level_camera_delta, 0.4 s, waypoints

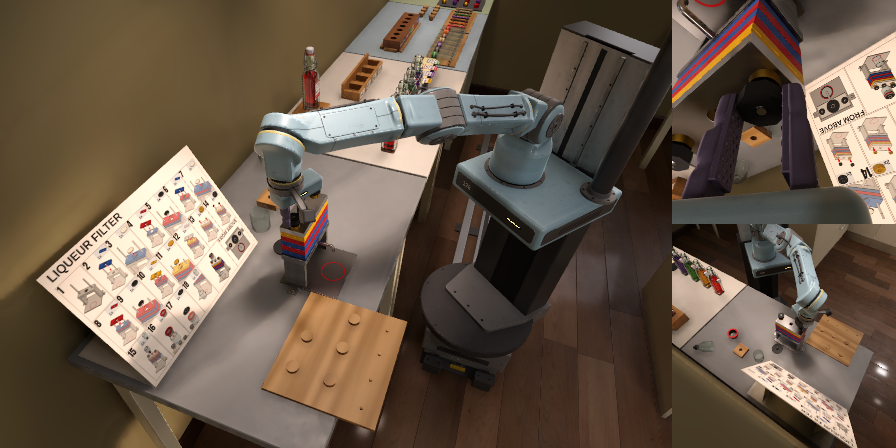R -89 630 671, 0 100 0, -74 0 -67, 27. Base. Camera 1689, 1 69 72, 100 -1 0

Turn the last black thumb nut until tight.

R496499511501599501492 B500500500
